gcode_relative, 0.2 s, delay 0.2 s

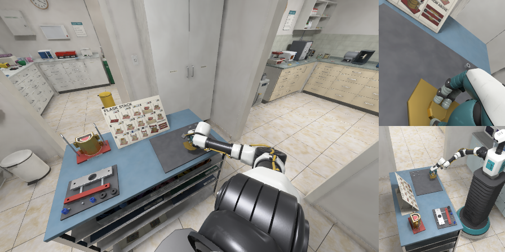R 411 -545 940, 0 0 -100, 88 -48 0, 21, tips 15 29 124, 24 65 126, 7 65 125, -10 43 56, -22 42 51. Base. Head -51 38. Camera 45 -74 1558, 50 -61 -62, -77 -63 0

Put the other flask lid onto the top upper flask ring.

G91 G1 X2.7 Y-12.3 Z19.7 A0.0 B0.1 C-7.8 S5.9
